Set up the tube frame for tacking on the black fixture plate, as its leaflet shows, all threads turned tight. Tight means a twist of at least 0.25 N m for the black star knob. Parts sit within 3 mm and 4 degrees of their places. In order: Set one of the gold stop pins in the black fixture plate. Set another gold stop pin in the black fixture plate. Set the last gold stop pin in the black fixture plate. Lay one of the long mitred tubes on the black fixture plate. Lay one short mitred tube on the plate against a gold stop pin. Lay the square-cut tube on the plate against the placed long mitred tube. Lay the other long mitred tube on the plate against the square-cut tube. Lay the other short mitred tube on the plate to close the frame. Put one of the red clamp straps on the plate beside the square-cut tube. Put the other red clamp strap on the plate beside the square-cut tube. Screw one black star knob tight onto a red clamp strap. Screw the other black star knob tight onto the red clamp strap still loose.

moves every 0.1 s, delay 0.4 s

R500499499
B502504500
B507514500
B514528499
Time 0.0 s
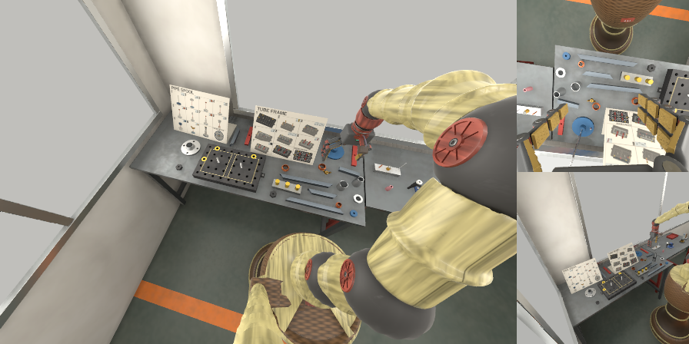C561 R588653351500600500400500507132e558530266

B521541499
B525551499
B527555499
B527554499
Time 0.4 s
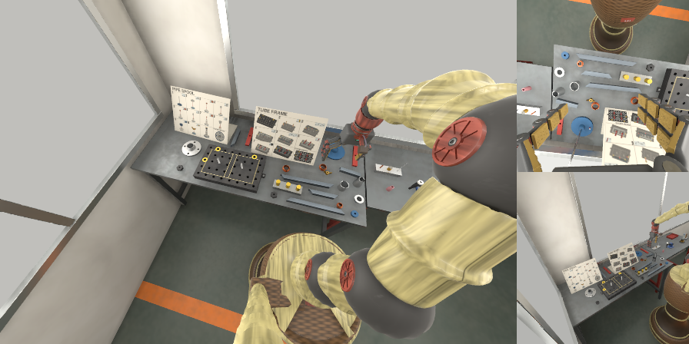C560 R587653352499600501400499507132e557530267

B524548499
B519538499
B512525500
B506511500
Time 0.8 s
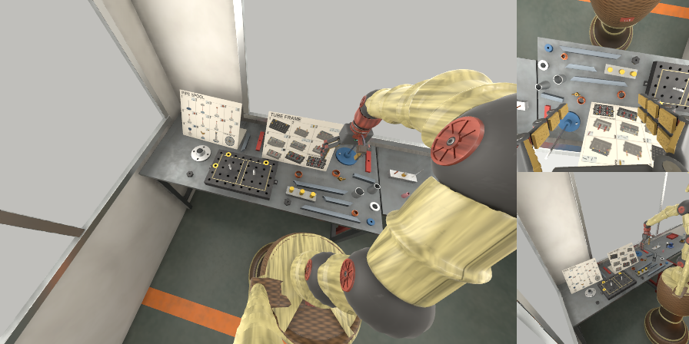C561 R588653352500600500400500507132e561530265

hold
hold
hold
hold
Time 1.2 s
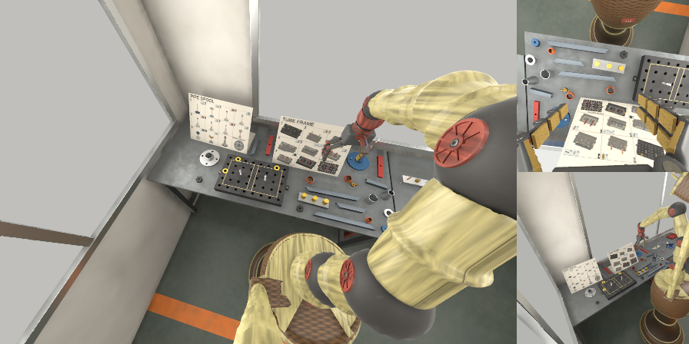C561 R589653350500600500400500507132e560529265

hold
hold
hold
hold
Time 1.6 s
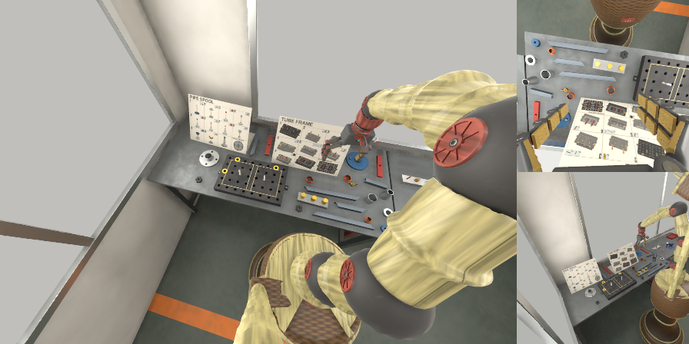C561 R588653351500600501400500507132e557530267

R501499499
R500504499e501507504
R500513499e501515503
R499522498e501522504
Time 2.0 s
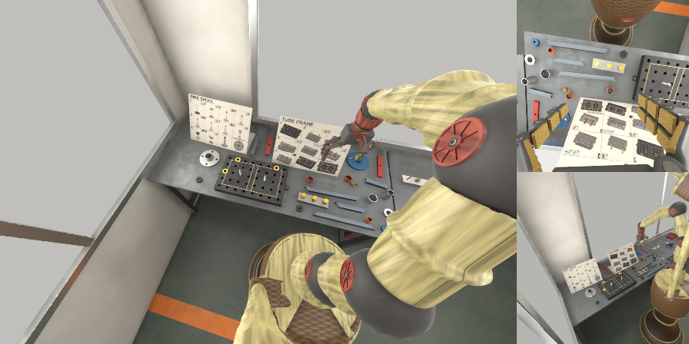C561 R588653351500600500400500507132e558530266

R500525499e502524505
R500524499e501524505
R500522499e501524504
R500519498e500523502
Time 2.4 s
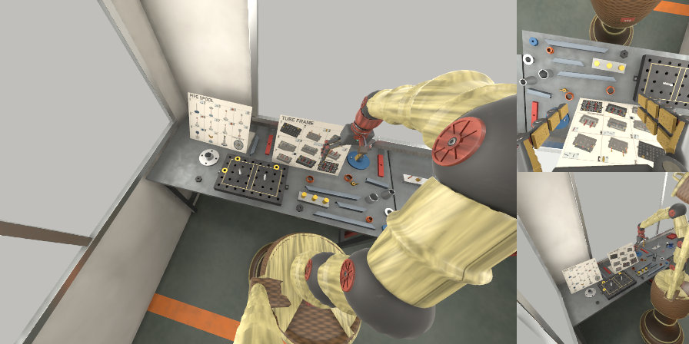C561 R588653351500600500400500507132e558529267

R500513498e500521500
hold
hold
hold
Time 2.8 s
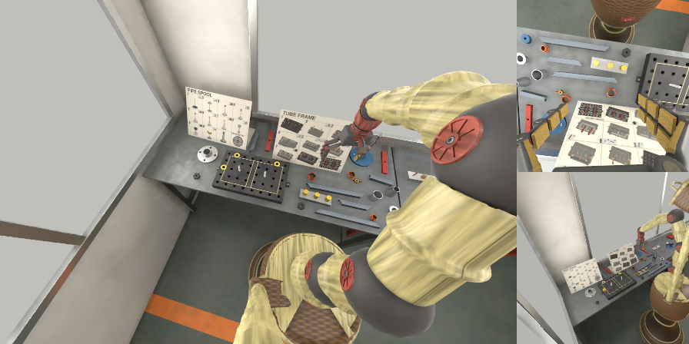C561 R588655351500600500400500507132e558529267

hold
hold
R494499496500500500460
R487499491500500500460
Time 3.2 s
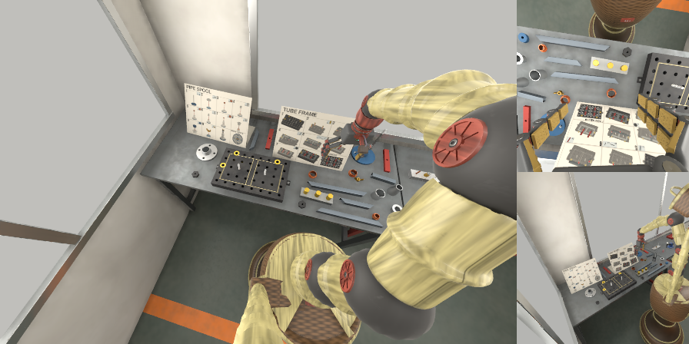C561 R588653351500600500400500507132e558530266

R474499484500502500460
R463499478500503500500
R456506474500505500460
R457516475500506500460
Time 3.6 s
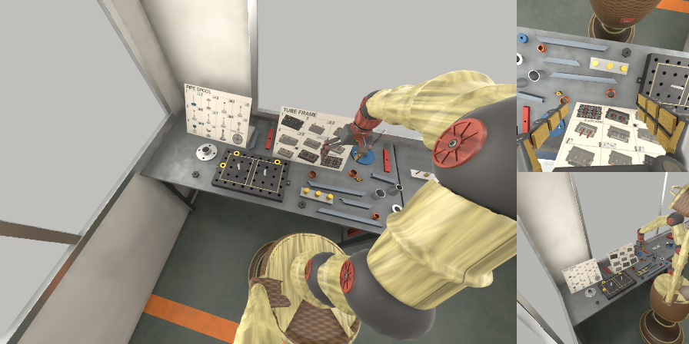C561 R586653351500600500400500507132e557530266

R465535480500507501460
R475551485499507501460
R485560490499507501460
R492558494500506501460
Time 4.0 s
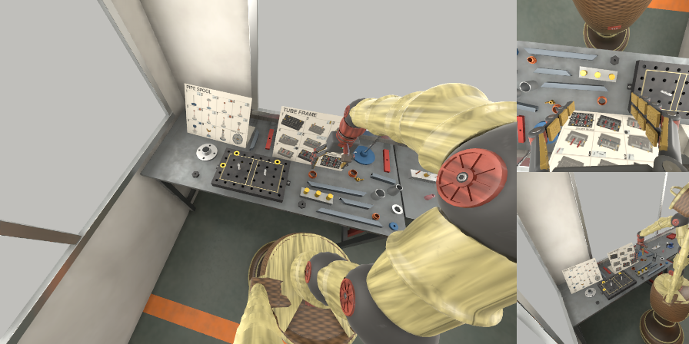C561 R572655342501600501401501513108e553528258

R497549496501504501500
R499538496501502501500
R500526497
R501516498
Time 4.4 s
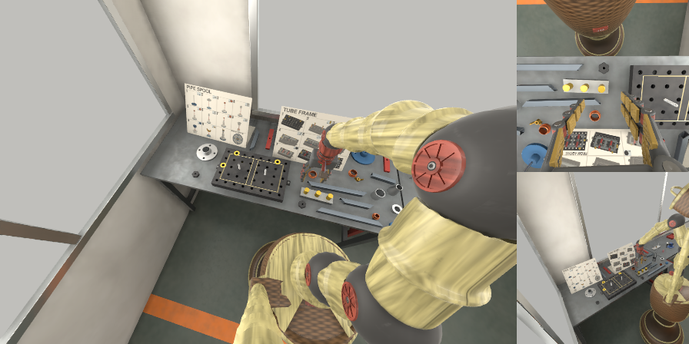C561 R562675338501600499403501522071e552531264

R501506500
hold
hold
hold
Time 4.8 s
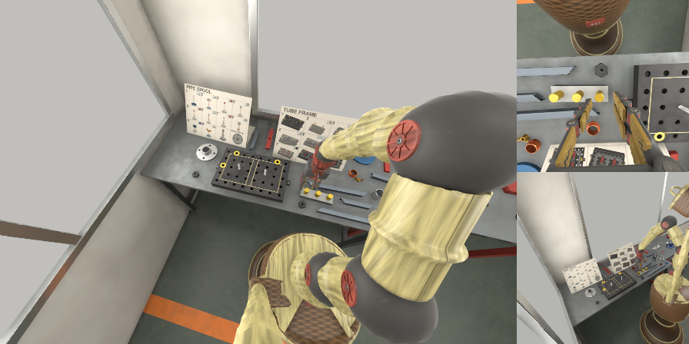C561 R561690336500600500403500525045e553536275

R501499499
hold
R502498499
hold
R501498498
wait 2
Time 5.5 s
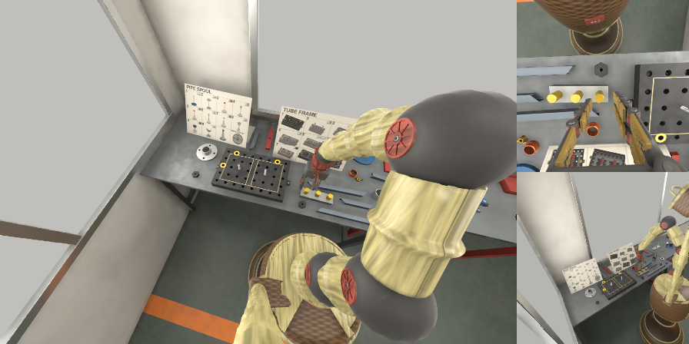C561 R561691337500600500403500525045e553537277

hold
hold
hold
hold
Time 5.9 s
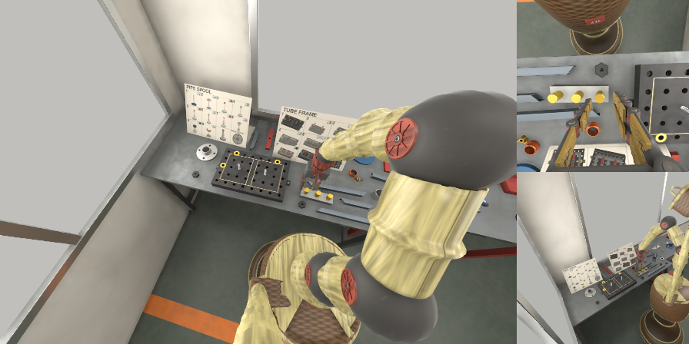C561 R561691336500600500403500525045e553537276

R503503500500501500500
R505508500
R507517500
R507522500
R505525500
R502522499
R500516499
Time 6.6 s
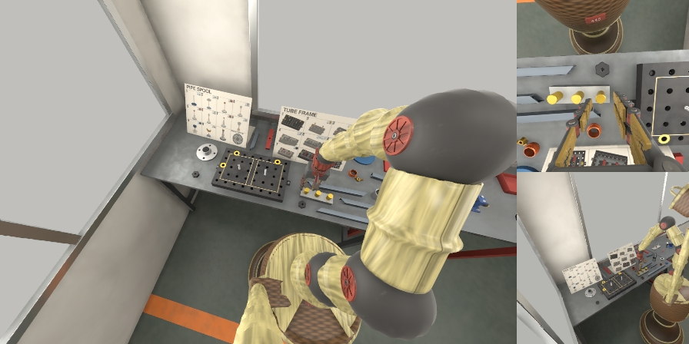C561 R563694337500600500403500526045e554538278

R500509499
R500504498
hold
hold
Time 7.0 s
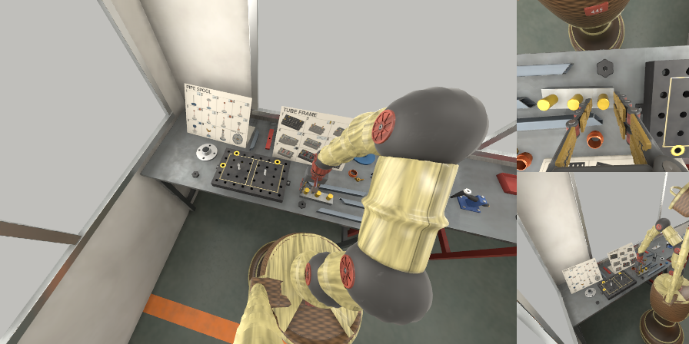C561 R564704337500600500403500526045e556543286

R501498500500500500468
hold
hold
hold
hold
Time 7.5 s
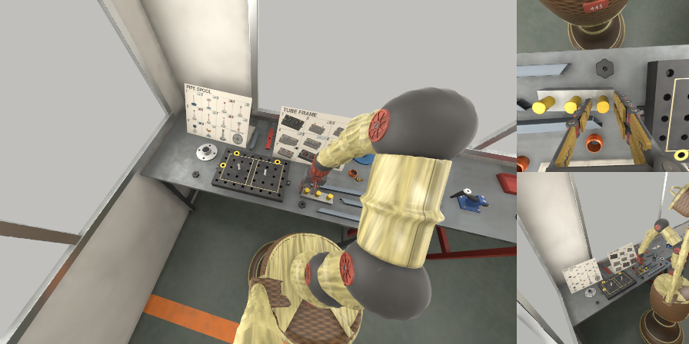C561 R564706337500600500403500526045e556544289

hold
hold
hold
hold
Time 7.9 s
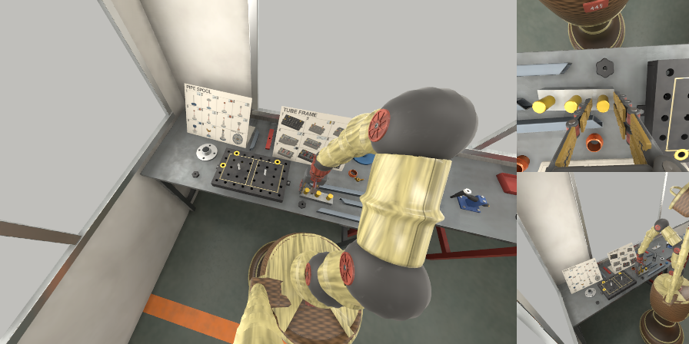C561 R564706337500600500403500526043e556544289

hold
hold
hold
R501492499
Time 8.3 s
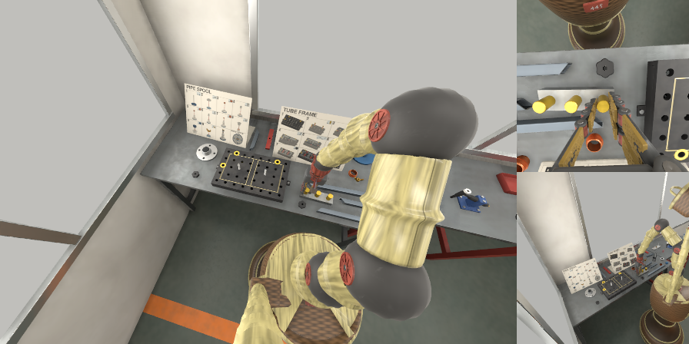C561 R564706337500600500403500526024e556544289

R500484499
R500471499
R497461500
R488452505500501500500
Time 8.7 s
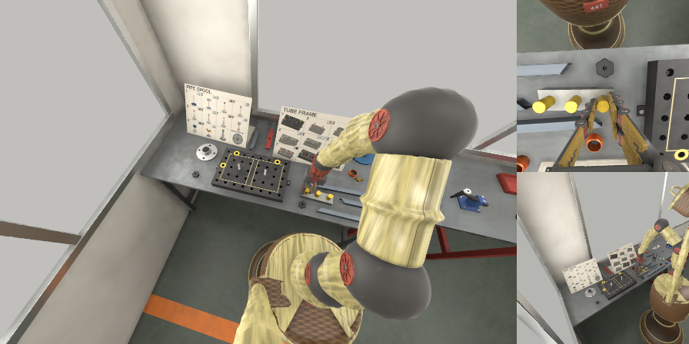C561 R564706337500600500403500526023e556544289

R475451509500503500500
R457460515500503500500
R443474521500503500500
R435488524499504501500
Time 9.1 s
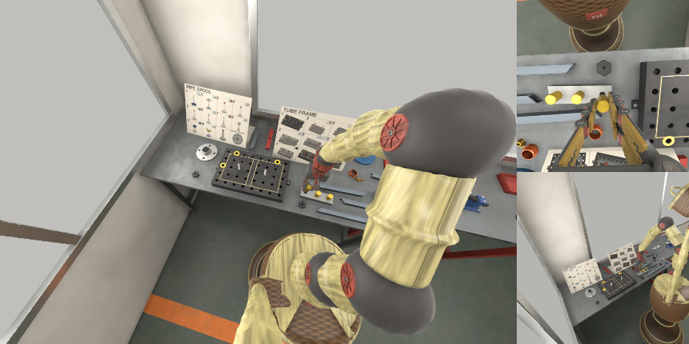C561 R563694337500600500403500526023e555539280

R433496525500504501500
R433499524500504501500
R432498523501504502500
R432498523501505502500
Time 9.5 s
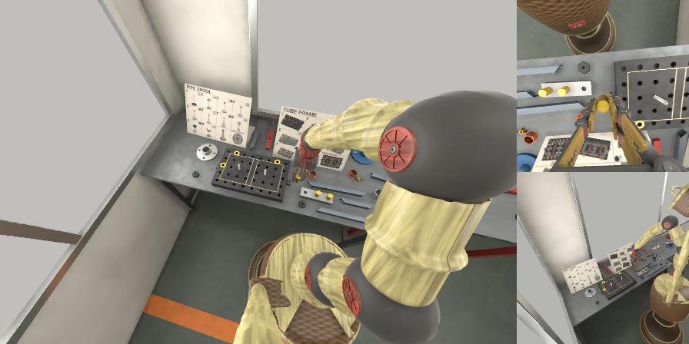C561 R545680345502600500405501530023e548534273

R432499523501505502500
R433499524500505501500
R432499524500505501500
R432499524500505501500
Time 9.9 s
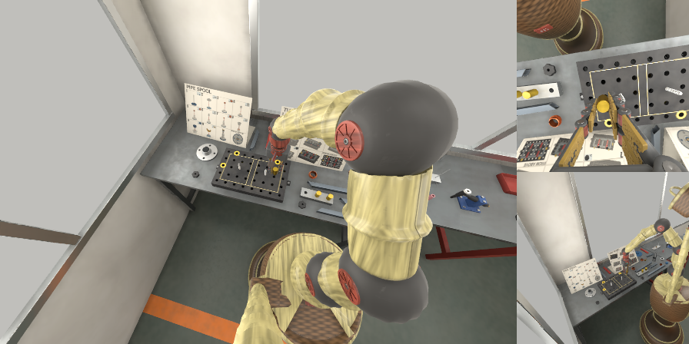C561 R518679354501600500407501536023e539537280

R432499524501504501500
R432499524501504502500
R434501523501504502500
R440509521501503501500
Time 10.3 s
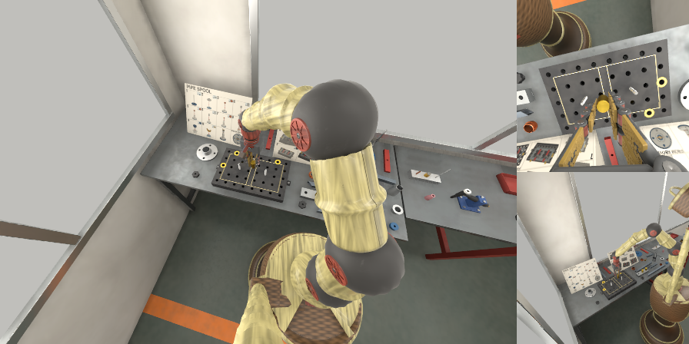C561 R491680364501600499409502542023e527543290

R448519518501503501500
R465528512
R482530506501502501500
R494524501
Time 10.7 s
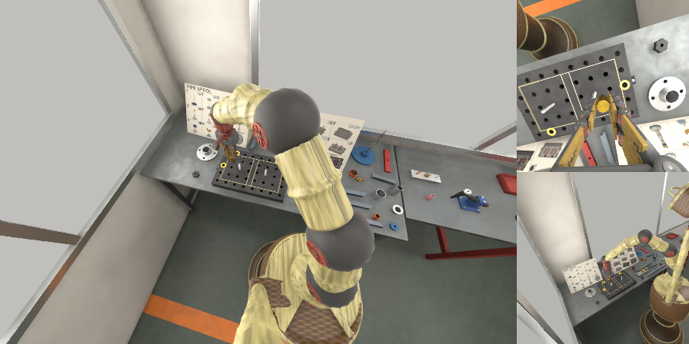C561 R464680374501600499412501547023e513551299

R499515499
hold
R501501499
hold
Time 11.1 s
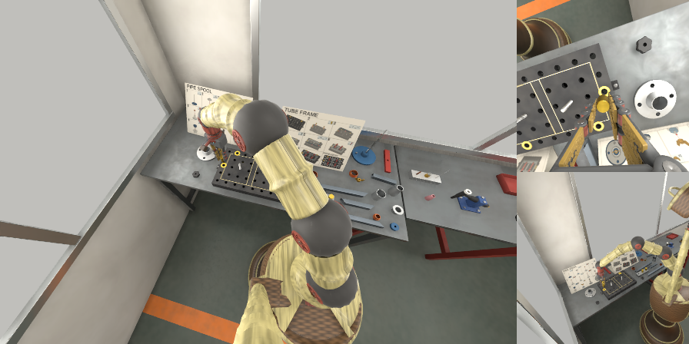C561 R452691378501600500413501550023e503563306

hold
hold
hold
hold
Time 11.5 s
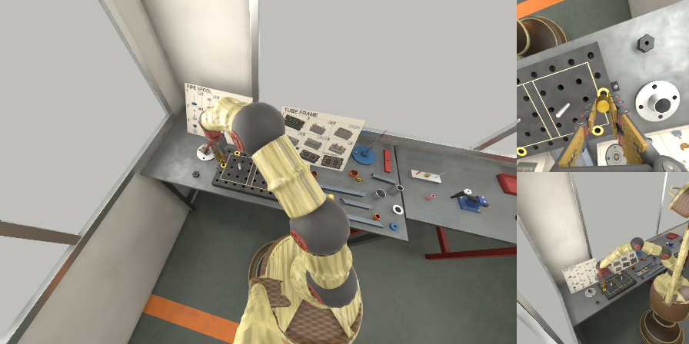C561 R452694378500600500413500550023e502565307

R501497498
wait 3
R501497499
hold
hold
R500498498
R499499497
R499501497
R500503498500500501500
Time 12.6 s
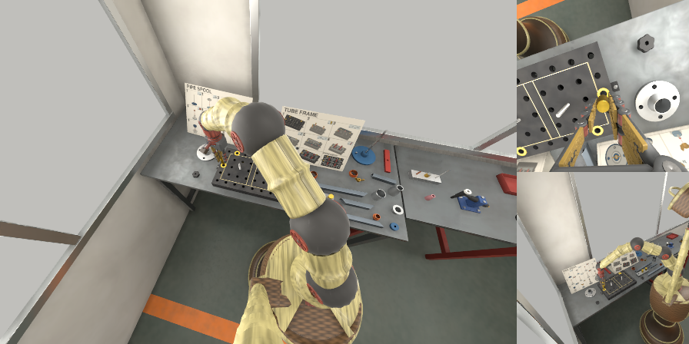C561 R452694378501600500413500550023e502565307

R501503499
R501503499
R501502499
R501503498
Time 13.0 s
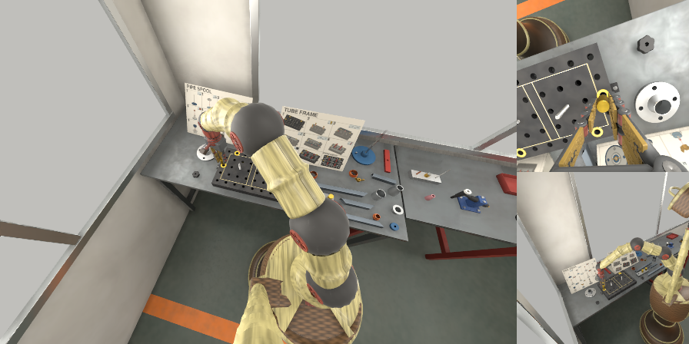C561 R451695378501600500413500550023e501565307

R501503499
R501503499
R501503499
R501503499
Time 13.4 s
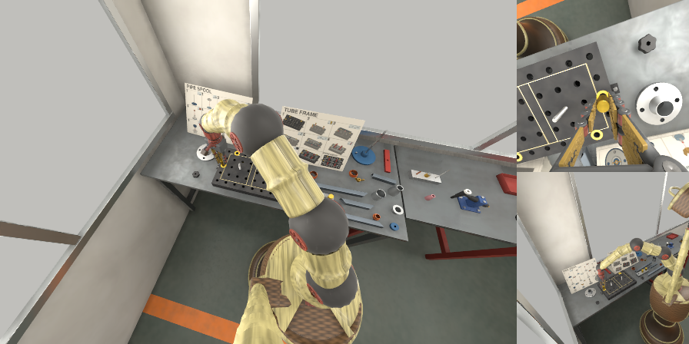C561 R451697378500600500413500550023e501566308

R501503499
R501503499
R501503499
R501504499
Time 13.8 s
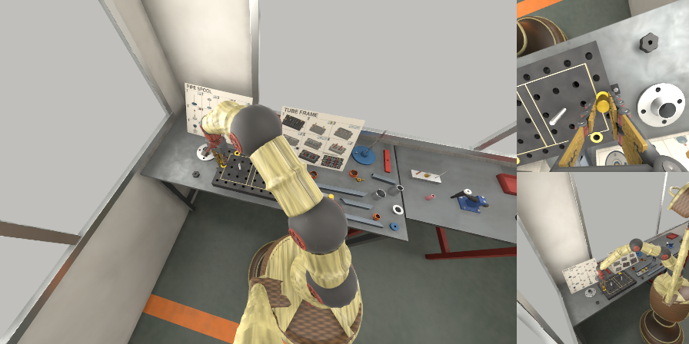C561 R451700378500600500413500550023e501567308

R501502499
hold
hold
R501498499
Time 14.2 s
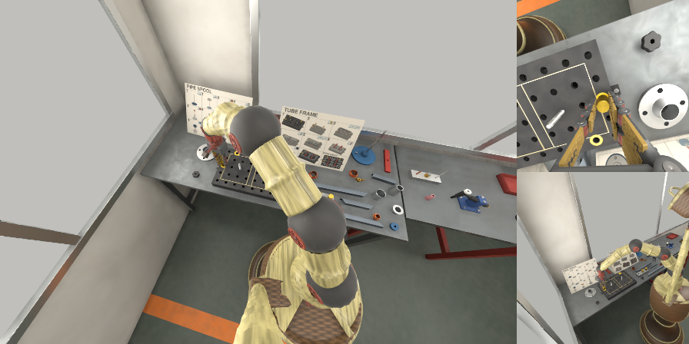C561 R451702378500600500413500550023e500568309

R501497499500500500517
hold
hold
hold
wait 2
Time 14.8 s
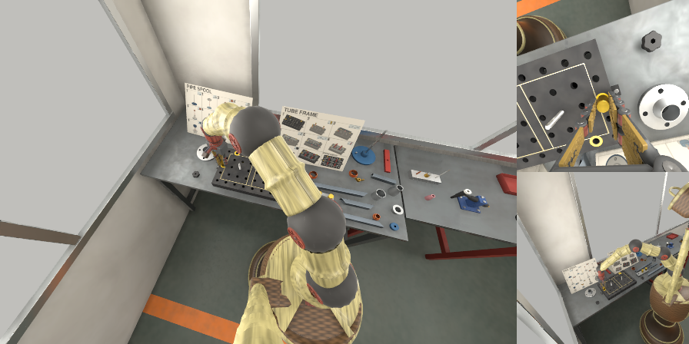C561 R451702378500600500413500550023e500569309

hold
hold
R501492499
R501484499500500500505
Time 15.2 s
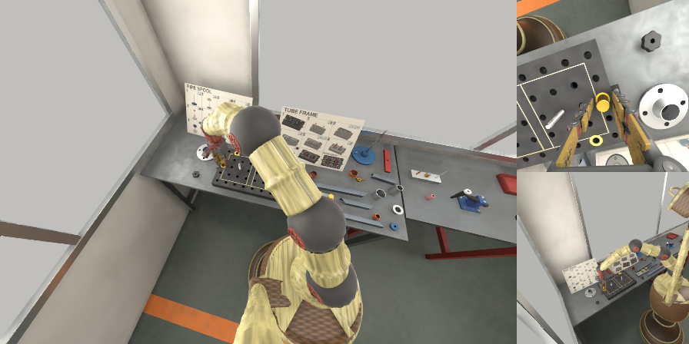C561 R451702378500600500413500550040e500569309

R502473499
R505468497
R516467494
R530473489500501500500
R547483483500502500500
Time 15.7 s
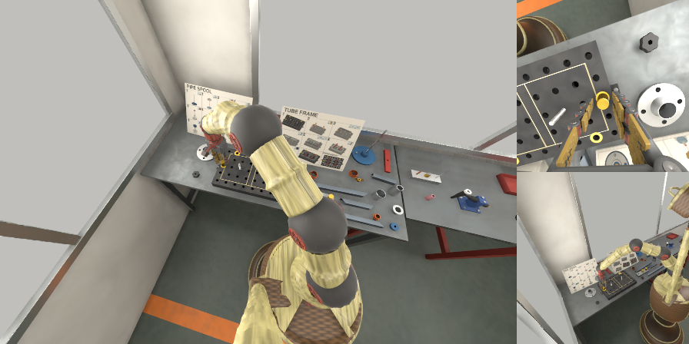C561 R451698378500600500413500550040e501567308

R559492479500503500500
R566498475499503499500
R566498475499504499500
R566498476499504499500
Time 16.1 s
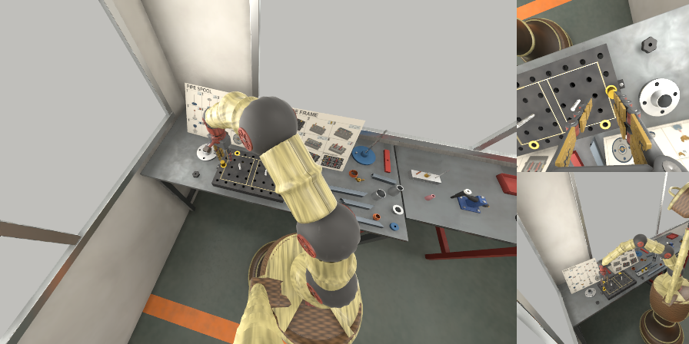C561 R459687375499600500414499551045e507559304

R566498476500504499500
R566499476500504499500
R567499475500504499500
R567498476499505499500
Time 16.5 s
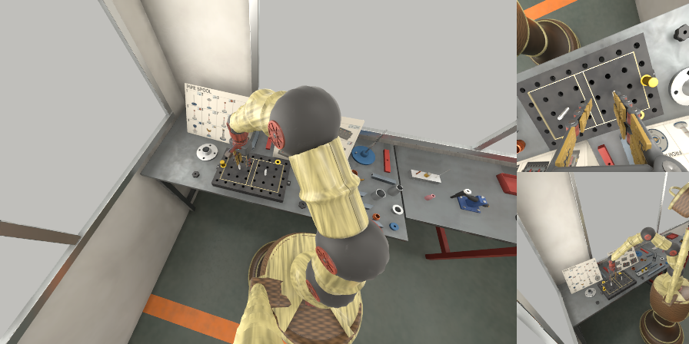C561 R484687366499600500417499555045e519549296

R567498476499505499500
R566499476500505499500
R566499475500504499500
R567499475499504499500
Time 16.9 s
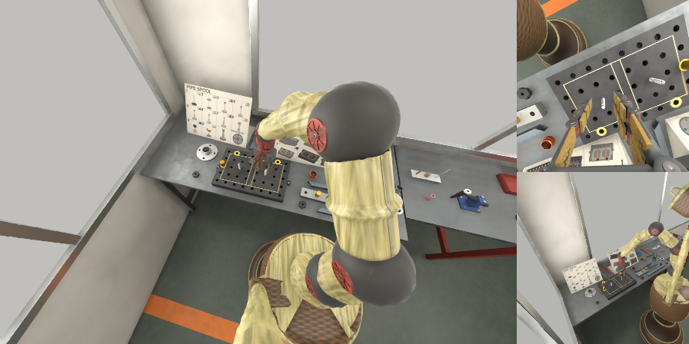C561 R511687356499600501420499560045e532542288

R567498476499504499500
R567499477500504498500
R566499477500503498500
R561501478499503499500
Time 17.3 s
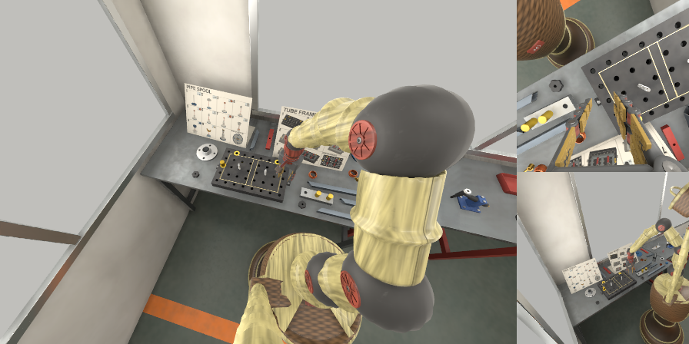C561 R537687347499600500424499565045e543538280

R554504481499503499500
R540512485
R526519490500501498500
R512518496
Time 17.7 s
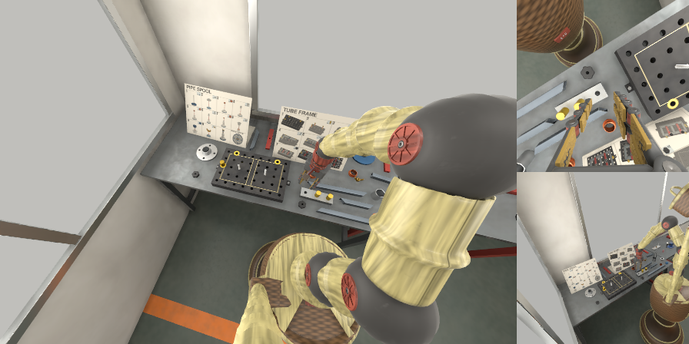C561 R563687338499600501427499569045e553536274

R504513499
R501506499
hold
hold
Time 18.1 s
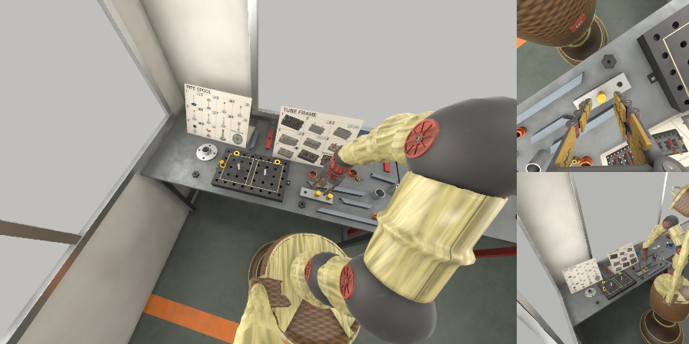C561 R577693332499600500429499571045e559537275

hold
hold
hold
hold
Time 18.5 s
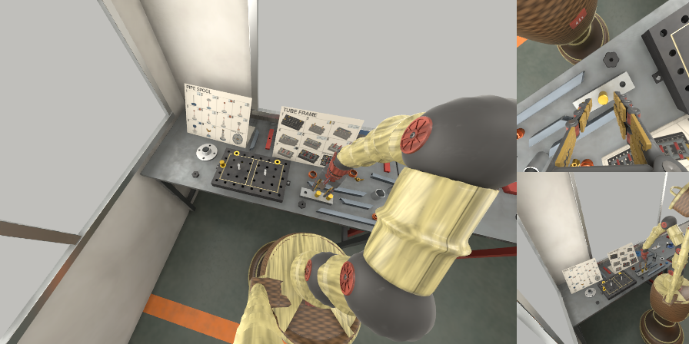C561 R578695332500600500429500570045e560539277

R499499500
hold
hold
hold
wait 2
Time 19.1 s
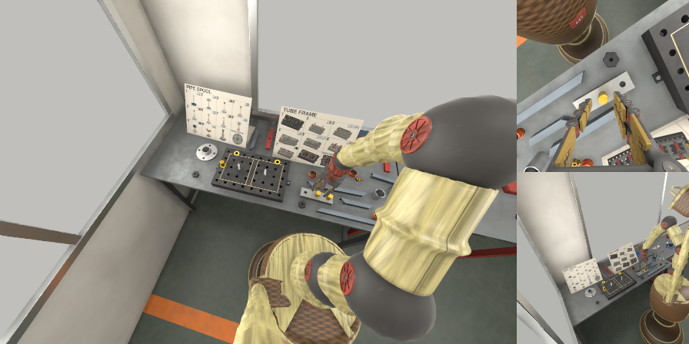C561 R578695332500600500429500571045e560539278

hold
R501504499e503503510
R502510500e505506515
R502518500e507511520
R501522499e507514520
R500518499e505512517
R500511499e504508511
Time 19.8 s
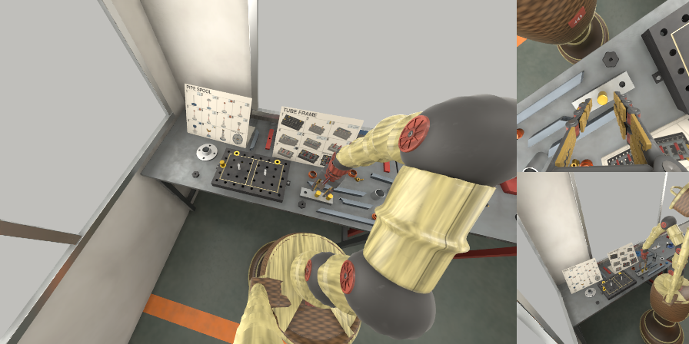C561 R578697333500600500429500571045e561540279

Re502505506
hold
hold
R500499499500500500467
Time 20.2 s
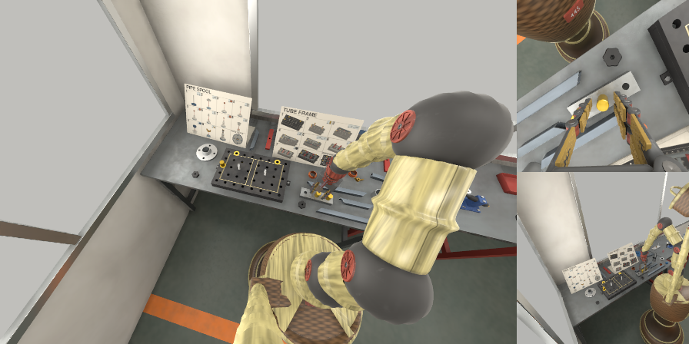C561 R578705333500600500429500571045e563543285

hold
hold
hold
hold
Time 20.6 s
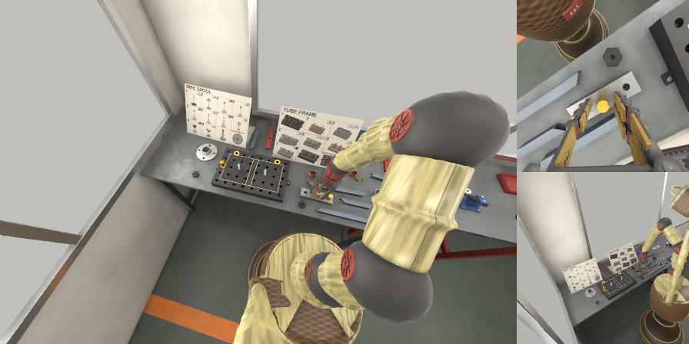C561 R578705333500600500429500571045e563544286

hold
hold
hold
hold
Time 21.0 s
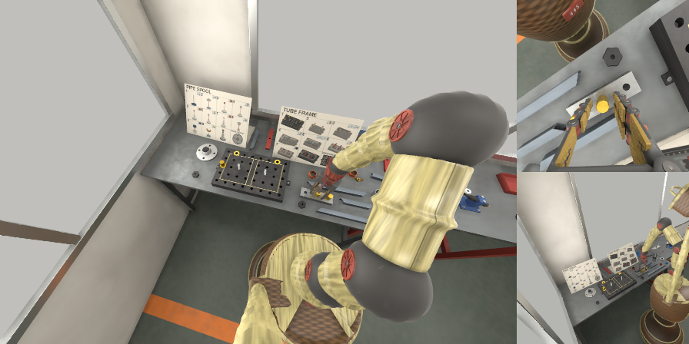C561 R578706333500600500429500571041e563544286

hold
hold
hold
R501492499
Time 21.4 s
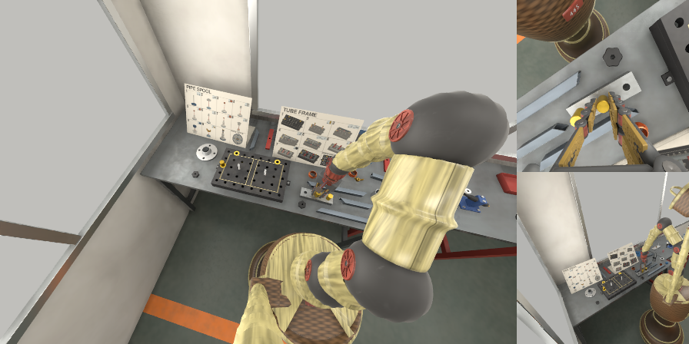C561 R578706333500600500429500571024e563544286

R501485499
R500474500
R496466502
R486459508
R473457515
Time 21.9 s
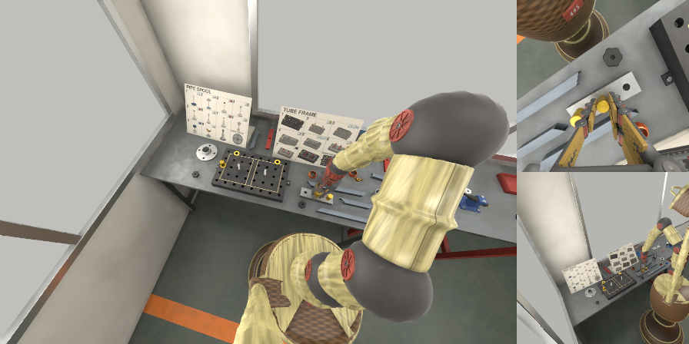C561 R578705332500600500429500571023e563544286

R459463524
R450472530
R445483533
R443489535
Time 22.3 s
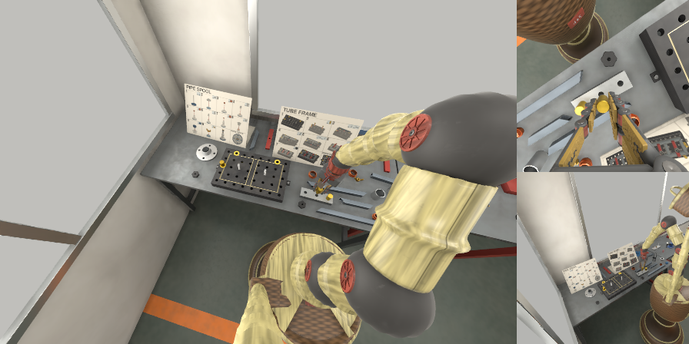C561 R576693334500600500429500571023e559538277

R442493534
R442495533
R442497533
R443499534
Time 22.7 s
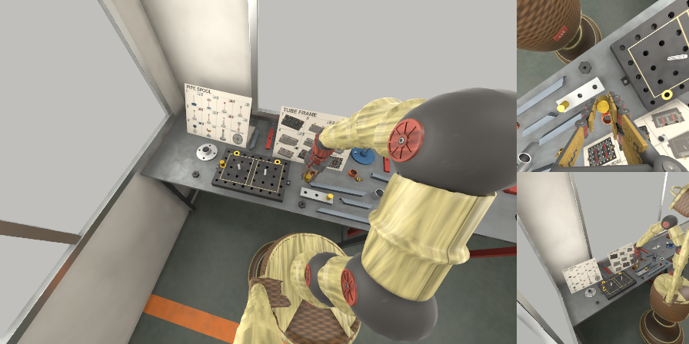C561 R558681345501600500429501571023e551535275

R443499534
R443499534
R442499534
R442500534
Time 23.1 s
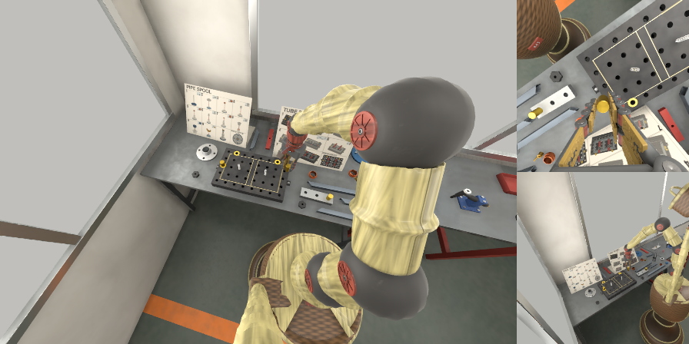C561 R534679359501600499429501571023e543538284

R442500534
R442501533
R442504533
R444507533
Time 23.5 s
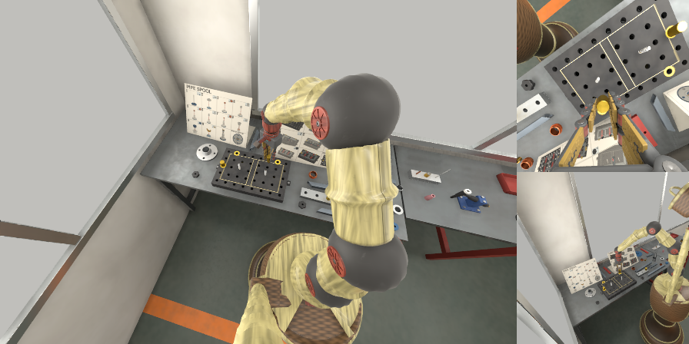C561 R511679373501600499429501571023e533544295

R449513530
R457519525
R470524516
R483525509
